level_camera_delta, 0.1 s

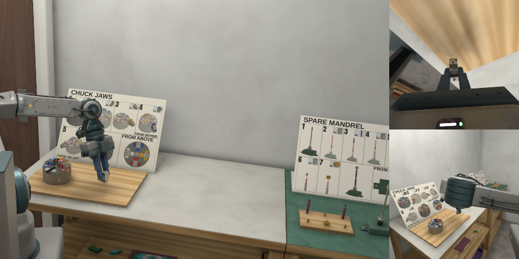R -262 705 1444, 26 95 -20, 60 0 80, 18. Camera 799, 3 34 94, 100 -7 0

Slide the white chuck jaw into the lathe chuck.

R474491501500472500482
